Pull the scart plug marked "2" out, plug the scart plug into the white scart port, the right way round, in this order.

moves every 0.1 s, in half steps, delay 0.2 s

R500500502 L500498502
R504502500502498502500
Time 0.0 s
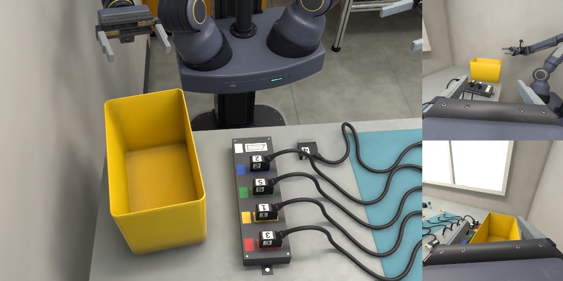C553 R459644417539507408410481460110e461604535 L594646434405507471471501596110e616609514

R510504497504496504492
R523512490507492509500
R537520485513486515485
R548524482516482521500 L498500500
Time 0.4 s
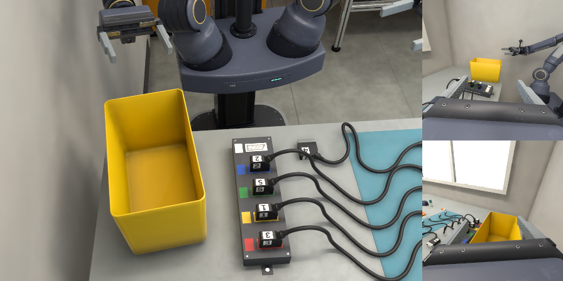C553 R460645417541510409411480458110e461604535 L594646434405507471471501596110e616609514

R554526481518478524490
R558530479520478524500
R556530479520478524493
R556530481518478524500
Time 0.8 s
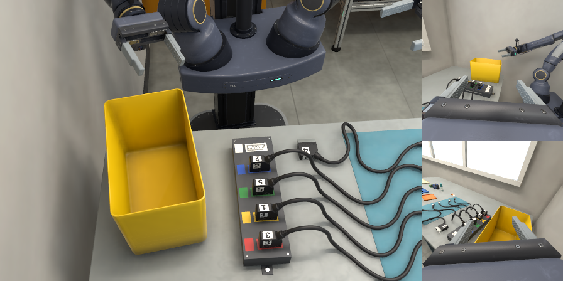C553 R470650413549525417421474445088e458602531 L594646434405507471471501596110e616609514

R556530481518478524493
R554528481518478524500
R554528481520478524493
R554530483520478524500
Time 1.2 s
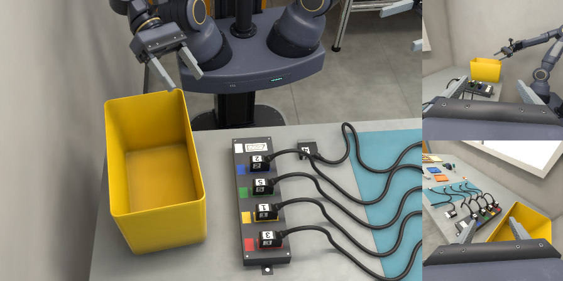C553 R484658407556548432438470428074e454601521 L594646434405507471471501596110e616609514

R554530483520478524493
R552528482520478524500
R550526482518478524493
R552528482518478526500
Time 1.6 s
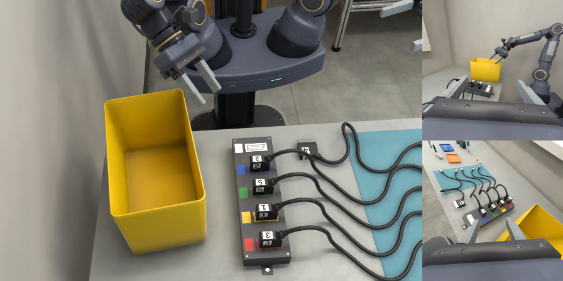C553 R495664403555567450456473415060e448600507 L594646434405507471471501596110e616609514

R550530482518480526495
R550534482520478526500
R548538482520478524496
R548548482520478524500
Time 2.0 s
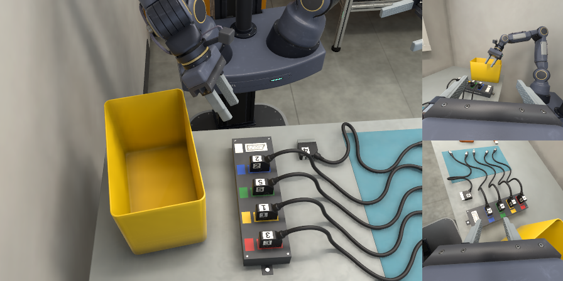C553 R505670399550580467473478406048e441605486 L594646434405507471471501596110e616609514

R548554484518478526500
R543562486518480524500
R537566487516482521500e546546412
R529560490513484517500
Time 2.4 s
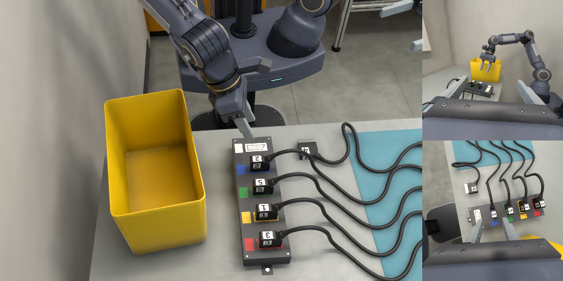C553 R517681394536593489494491401044e445613462 L594646434405507471471501596110e616609514

R519540494507490511497
R508520499504496504497
R502508500502498502497 L498498504
hold
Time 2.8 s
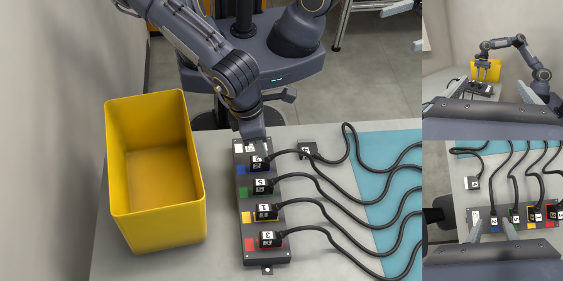C553 R523692392526597501504500400043e453621448 L594646434405507471471501596110e616609514

R498498502
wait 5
R496498504
hold
hold
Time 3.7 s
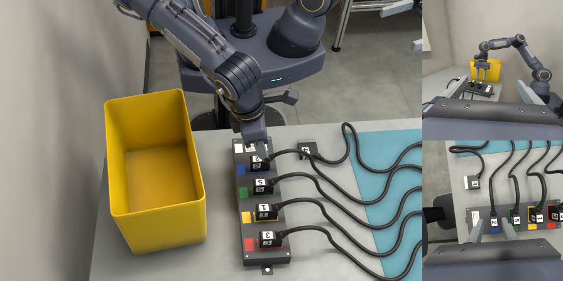C553 R523693392526597501504500400041e454621447 L594646434405507471471501596110e616609514

R500500502
R500510500
R498526500
R498546498498498498500
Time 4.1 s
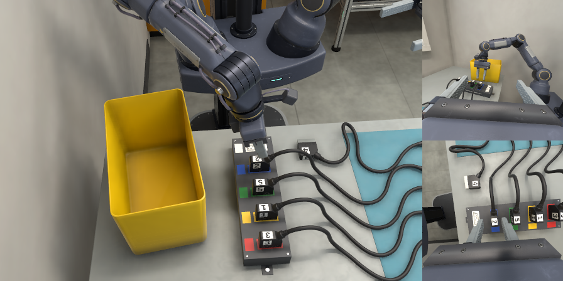C553 R522693392526597501504500400041e454621447 L594646434405507471471501596110e616609514

R498560498
R498556500
R500546502
R500532502e499516486
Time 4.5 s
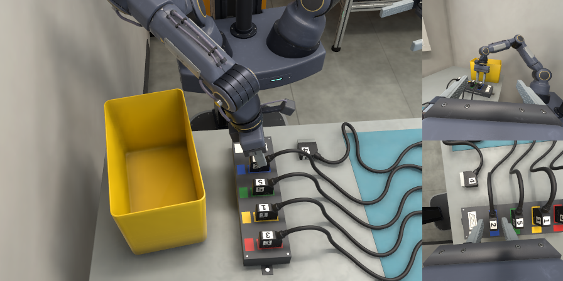C553 R522702391526596501505500400041e454624444 L594646434405507471471501596110e616609514

R498524502
R498512502
R500502502500500500500
hold
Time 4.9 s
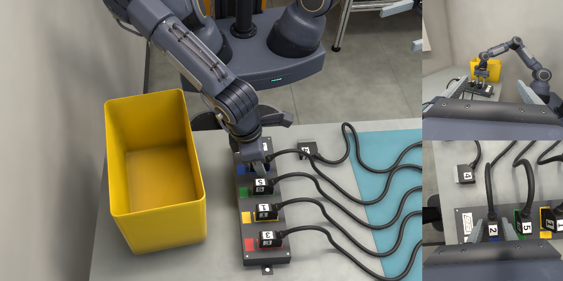C553 R522710391526596501505500400041e454627442 L594646434405507471471501596110e616609514

R500498502500500500460
hold
hold
R498498502
